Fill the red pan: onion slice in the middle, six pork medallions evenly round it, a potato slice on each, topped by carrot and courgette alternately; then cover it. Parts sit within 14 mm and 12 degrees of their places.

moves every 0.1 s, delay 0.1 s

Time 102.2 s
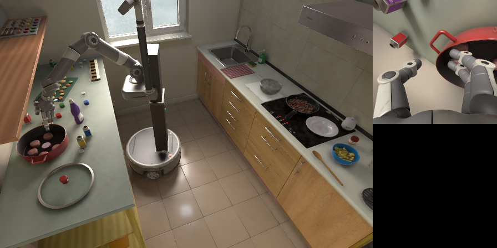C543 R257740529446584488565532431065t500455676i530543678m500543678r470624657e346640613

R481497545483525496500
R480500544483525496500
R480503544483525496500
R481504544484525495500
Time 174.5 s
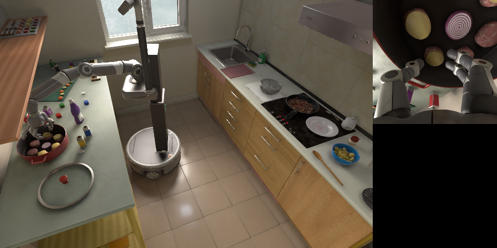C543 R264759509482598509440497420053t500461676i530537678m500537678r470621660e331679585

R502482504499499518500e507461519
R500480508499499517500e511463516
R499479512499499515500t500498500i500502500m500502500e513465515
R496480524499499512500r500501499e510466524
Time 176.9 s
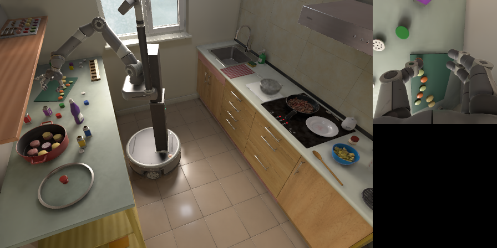C543 R235742616454588486412453492057t500459676i530539678m500539678r470625657e345638666

R484507550492511494500e493519532
R485508550493511494500e493521531
R485509550493511493500
R485510550494511492500
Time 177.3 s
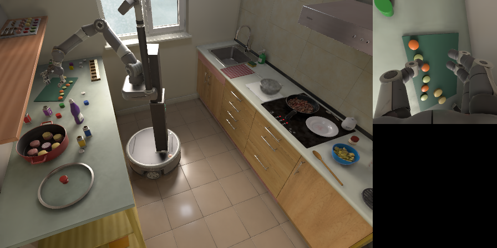C543 R228745638459589482409461512057t500459676i530539678m500539678r470625657e343646680

R485512550495511491500
R486513549496511491500
R486513549497511490500
R486514548497511489500
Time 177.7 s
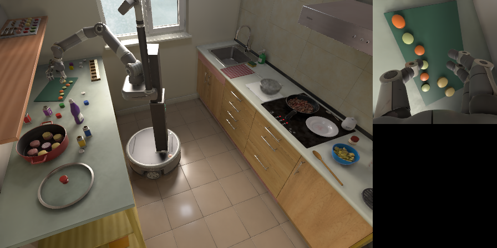C543 R221751663470593480408477533057t500459676i530539678m500539678r470625657e334659689

R486515548498511488500
R487515544499509489500e473541498
R489513537500506491500
R493513524501503493500
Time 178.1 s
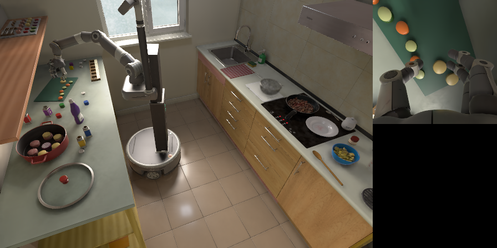C543 R216758683484597480412495547057t500459676i530539678m500539678r470625657e323677688

R496512512502501495500
R498513504502500497500
R499514501
R499509501501500499500
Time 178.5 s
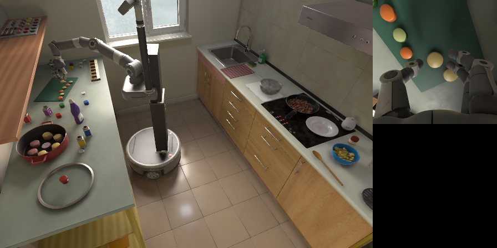C543 R214763688490598481412500548057t500459676i530539678m500539678r470625657e318684685

hold
hold
R501500500
hold
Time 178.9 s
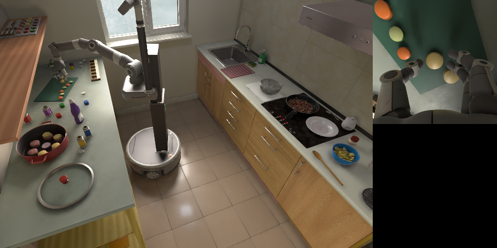C543 R214765689491598482412501548057t500459676i530539678m500539678r470625657e317686684

R500501500
R500505499501500500500
R500510499
R500511499
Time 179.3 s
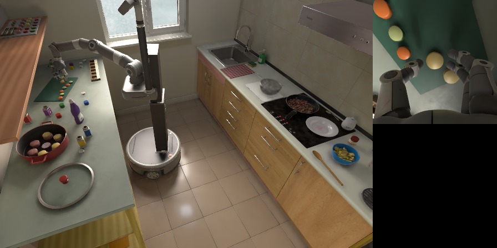C543 R214767689491598483412500548057t500459676i530539678m500539678r470625657e317686684

R500509500
hold
hold
hold
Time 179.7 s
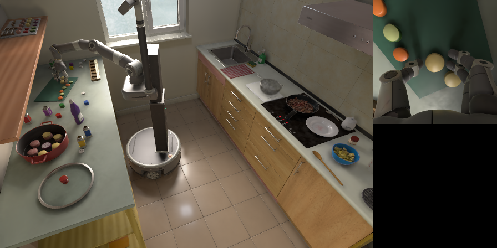C543 R214770689491598483412500548057t500459676i530539678m500539678r470625657e317687685

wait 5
Rt500506500i500494500m500493500
Rt500501500i500499500m500499500
Rt500504500i500497500m500497500r500497503
Rt500506499i500496499m500496499r500493506
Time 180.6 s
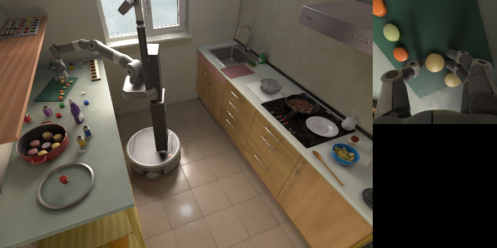C543 R214770689491598483412500548052t500461676i530536678m500536678r470625657e317687685

Rr500493506
Rr500492506
Rt500504499i500498500m500497500r500492506
R500499500m500496500r500492506
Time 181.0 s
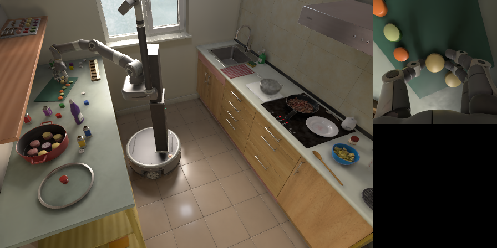C543 R214770689491598483412500548046t500465675i530532677m500534677r470616664e317687685

R500495500r500492505
R500490500499500501500i500499500r500492505
R501487497498500502500t500504500i500499500m500495499r500493504
R505487489497500503500r500493504
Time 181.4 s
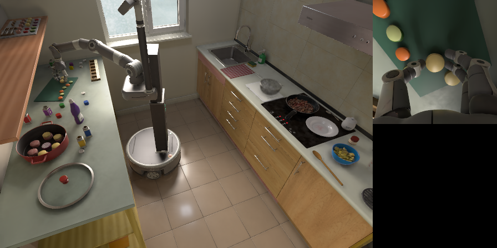C543 R214767688490598482412500548046t500465675i530531677m500534678r470606670e317686685

R509487478497501503500i500499500
R513485465497502503500i500498500
R516483456497502503500t500504499m500494499r500498501e521464504
R518483451498502502500e520467500
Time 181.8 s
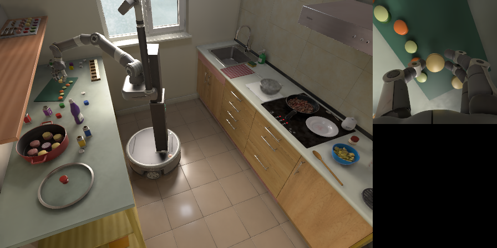C543 R219761676485596478413498550045t500466676i530530677m500534678r470601673e324674688

R518484451498503502500
R517486449498503502500
R517488449498503502500
R516489448498503503500
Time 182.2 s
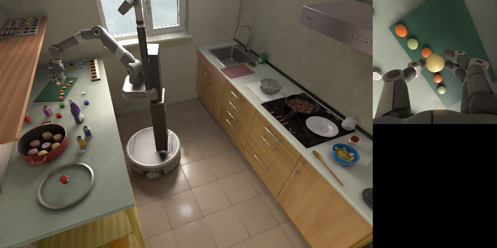C543 R226755654481595477416496553045t500466676i530529677m500534678r470600674e332660685

R516490448498502503500
R516490448498502502500
R515491448498503502500e507484482
R515492448498503502500e506485482
